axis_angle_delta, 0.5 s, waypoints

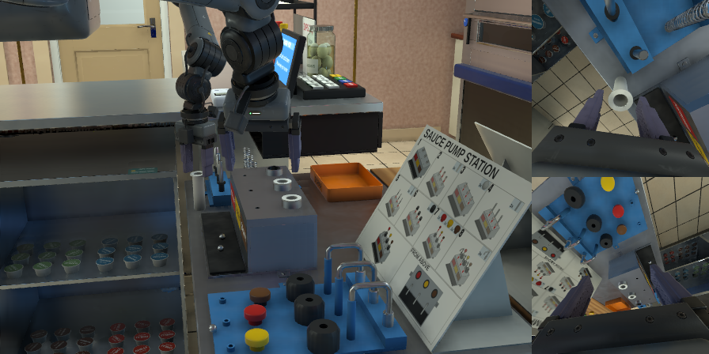R 361 -341 280, 11 35 -93, -95 30 0, 94. L 281 223 101, 0 1 -100, 70 -71 0, 55. Base. Camera 217 -1286 561, 15 94 -31, 99 -16 -2

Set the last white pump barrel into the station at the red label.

right position: 0.0 0.0 0.0
left position: 0.0 -0.1 -0.4; rotation: -0.43 -0.89 -0.13 0.1; gripper: 3.5
base: 0.0 0.0 0.0
